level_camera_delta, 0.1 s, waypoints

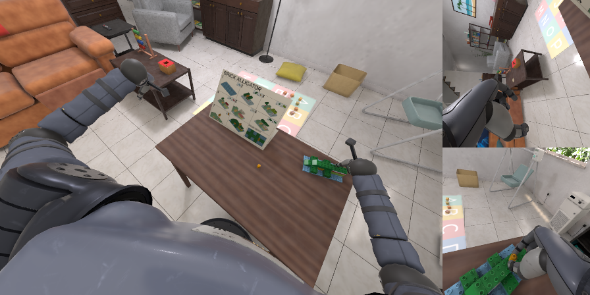R 575 646 313, -6 93 36, 99 0 17, 3, tips 15 34 124, 16 59 125, 7 45 63, -10 43 56, -22 42 51. L -350 430 567, -57 82 11, -19 0 -98, 34, tips 15 -13 124, 15 -80 125, 6 -44 74, -10 -40 66, -21 -39 59. Base. Camera 731, 0 84 54, 100 0 0

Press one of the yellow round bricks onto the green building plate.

R504509507500500500497t502512497i502489496m500499500r500499500l501499501 L500500500500502500501t500501500i500500500m500500500r500500500l499500500 B500500500
